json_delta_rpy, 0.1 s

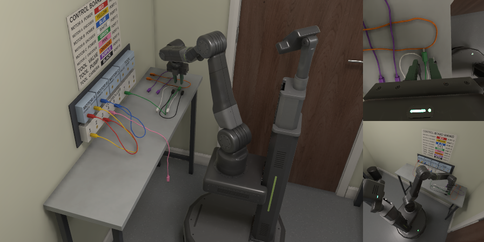R 444 -381 61, -1 -17 -99, -100 7 0, 25. Base. Camera -84 1382 1177, 22 -77 -60, -96 -29 1

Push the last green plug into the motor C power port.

{"arm": {"position": {"x": -1.9, "y": -1.3, "z": -12.1}, "rotation": {"roll": -0.5, "pitch": -3.1, "yaw": 0.5}}}
